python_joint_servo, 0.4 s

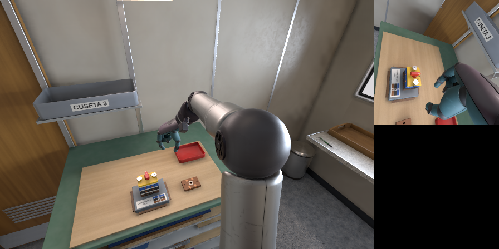R joints 15 21 4 85 37 63 -82, 566 4 280, 0 0 -100, 56 83 0, 22, tips 15 20 125, 15 71 126, 6 43 74, -10 40 66, -22 39 60. Torso joints 726. Base. Camera 26 123 752, 79 -29 -55, -34 -94 0
arm.servo_j([0.266, 0.373, 0.070, 1.486, 0.643, 1.098, -1.425])
arm.gripper.move(0.022)
arm.move_thumb(0.015, 0.020, 0.125)
arm.move_index(0.015, 0.071, 0.126)
arm.move_middle(0.006, 0.043, 0.074)
arm.move_ring(-0.010, 0.040, 0.066)
arm.move_little(-0.022, 0.039, 0.060)
torso.move(0.726)
base.move(0.000, 0.000, 0.000)

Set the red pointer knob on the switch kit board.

arm.servo_j([0.164, 0.553, 0.194, 1.185, 0.553, 1.377, -1.581])
arm.gripper.move(0.001)
arm.move_thumb(0.016, 0.031, 0.123)
arm.move_index(0.016, 0.061, 0.124)
arm.move_little(-0.021, 0.039, 0.060)
